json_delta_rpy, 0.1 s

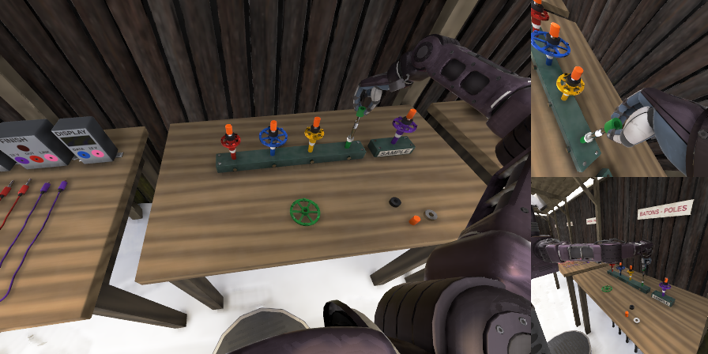R 539 -468 191, 0 0 -100, 97 25 0, 15, tips 13 25 105, 20 52 106, 5 52 105, -8 36 47, -18 35 42. Base. Camera 122 -28 557, 58 -20 -79, -33 -95 0

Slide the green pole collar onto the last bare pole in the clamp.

{"arm": {"position": {"x": 0.1, "y": -0.1, "z": -2.4}, "grip": 0.00}}
